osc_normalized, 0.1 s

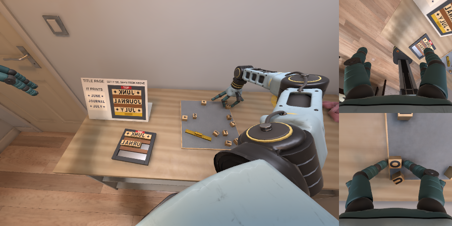R 345 -675 34, 0 0 -100, 61 79 0, 32, tips 19 -24 131, 19 24 131, -19 94 114, -19 -94 114. L 564 168 381, 0 0 -100, 0 -100 0, 112, tips 19 66 131, 19 -66 131, -19 -66 131, -19 66 131. Base. Head -36 50. Camera 116 -48 601, 52 -38 -77, -59 -81 0

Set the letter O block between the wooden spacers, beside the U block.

[0.000, 0.000, 0.000, 0.000, 0.000, 0.000, 0.48, 0.000, 0.019, 0.000, 0.000, -0.022, 0.002, 0.000, 0.000, 0.000, 0.000, 0.000, 0.000, 0.000, 0.000, 0.000, 0.000, 0.000, 0.000, -1.00, 0.000, 0.000, 0.000, 0.000, 0.000, 0.000, 0.000, 0.000, 0.000, 0.000, 0.000, 0.000, 0.000, 0.000, 0.000, 0.000, 0.000]
